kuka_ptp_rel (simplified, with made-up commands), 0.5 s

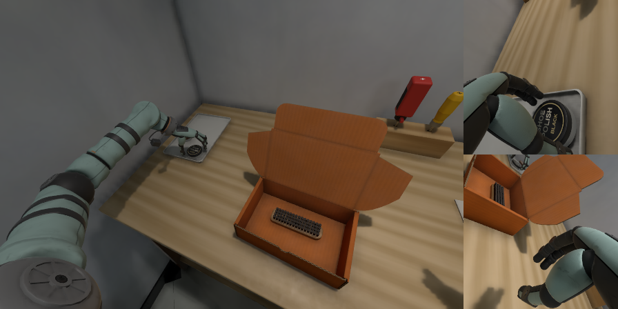R joints 28 90 -17 131 106 -47 4, 436 -225 129, 9 15 -98, 57 80 17, 35, tips 13 16 104, 17 63 106, 3 63 105. L joints 35 68 -10 69 119 -81 -30, 558 478 31, 0 -1 -100, -74 68 -1, 70, tips 13 2 105, 18 -80 105, 3 -81 105. Torso joints 152. Base. Head 30 33. Camera 200 45 515, 57 42 -71, 49 -87 -12

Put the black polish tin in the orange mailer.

R: GRIP(34.7)
L: PTP_REL {A1 -0.13, A2 -0.50, A3 -0.03, A4 -0.55, A5 -0.33, A6 0.31, A7 -0.72}
L: GRIP(62.3)
L: SET_thumb({thumb_x -0.2, thumb_y -5.7, thumb_z 0.0})
L: SET_index({index_x 0.0, index_y 6.0, index_z 0.0})
L: SET_middle({middle_x 0.0, middle_y 5.3, middle_z 0.0})
